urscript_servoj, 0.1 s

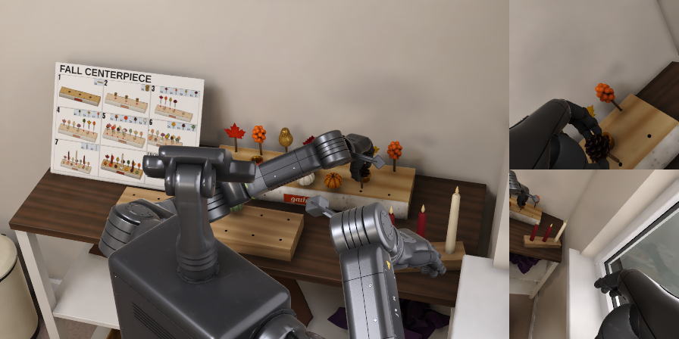R joints 46 127 23 131 136 -85 45, 188 -263 459, 0 0 -100, 100 0 0, 96, tips 15 -12 123, 21 106 124, 4 106 125, -13 107 122, -28 104 102. L joints 58 23 -44 78 10 -77 52, 675 214 128, 23 8 -97, -92 -31 -24, 31, tips 15 -24 124, 23 -70 125, 6 -69 125, -10 -43 56, -22 -41 51. Torso joints 288. Base. Camera -560 -802 1446, 51 58 -63, 72 -69 -6
servoj([0.7971, 2.2169, 0.4000, 2.2831, 2.3787, -1.4868, 0.7793]) # right
rq_move(0) # right
set_thumb([0.015, -0.012, 0.123]) # right
set_index([0.021, 0.106, 0.124]) # right
set_middle([0.004, 0.106, 0.125]) # right
set_ring([-0.013, 0.107, 0.122]) # right
set_little([-0.028, 0.104, 0.102]) # right
servoj([1.0151, 0.3965, -0.7662, 1.3660, 0.1818, -1.3467, 0.9031]) # left
rq_move(174) # left
set_thumb([0.015, -0.024, 0.124]) # left
set_index([0.023, -0.070, 0.125]) # left
set_middle([0.006, -0.069, 0.125]) # left
set_ring([-0.010, -0.043, 0.056]) # left
set_little([-0.022, -0.041, 0.051]) # left
set_torso([0.288])
set_base([0.000, 0.000, 0.0000])

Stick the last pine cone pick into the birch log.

servoj([1.0112, 0.3977, -0.7661, 1.3641, 0.1806, -1.3411, 0.9039]) # left
rq_move(214) # left
set_thumb([0.016, -0.036, 0.121]) # left
set_index([0.023, -0.063, 0.124]) # left
set_middle([0.006, -0.063, 0.123]) # left
set_ring([-0.010, -0.042, 0.056]) # left
set_little([-0.021, -0.041, 0.052]) # left
set_base([0.000, 0.000, 0.0001])
